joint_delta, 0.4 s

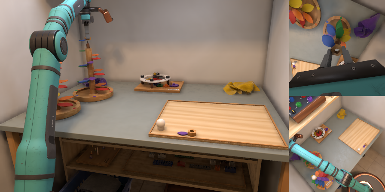R joints -9 26 44 0 109 71, 864 121 369, 0 0 -100, 89 46 0, 32. Base. Camera -456 -512 456, 93 22 -31, 21 -98 -4

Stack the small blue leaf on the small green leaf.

R497480571500449503498 B500500500
